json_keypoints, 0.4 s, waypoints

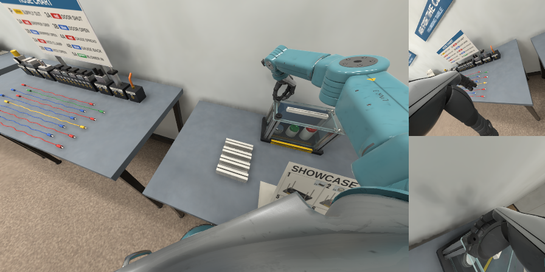R 546 -583 966, 0 0 -100, -25 -97 0, 26, tips 14 26 125, 24 66 125, 6 66 125. L 424 377 1212, 0 0 -100, -100 0 0, 96, tips 15 12 123, 21 -106 124, 4 -106 125. Base. Head -20 52. Camera 127 -25 1391, 58 -21 -79, -34 -94 0
{"right": {"points": [546.2, -582.7, 1086.5, 552.0, -560.5, 966.5, 540.7, -604.6, 966.4], "thumb": [14.1, 25.6, 124.5], "index": [24.1, 65.8, 125.0], "middle": [6.5, 66.4, 124.9]}, "left": {"points": [423.8, 377.8, 1332.4, 365.6, 377.5, 1212.5, 481.6, 377.5, 1212.3], "thumb": [15.2, 12.0, 123.1], "index": [21.2, -105.7, 124.2], "middle": [4.1, -106.2, 125.3]}, "base": [0.0, 0.0, 0.000], "head": [-0.347, 0.906]}

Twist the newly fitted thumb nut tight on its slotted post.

{"right": {"points": [545.1, -584.1, 1085.9, 532.9, -558.5, 965.9, 557.7, -609.3, 965.8], "thumb": [14.7, 20.2, 124.5], "index": [24.1, 71.6, 125.0], "middle": [6.5, 72.3, 124.9]}, "left": {"points": [423.6, 377.5, 1332.6, 365.4, 377.3, 1212.7, 481.4, 377.2, 1212.5]}, "base": [0.0, -0.1, 0.000]}
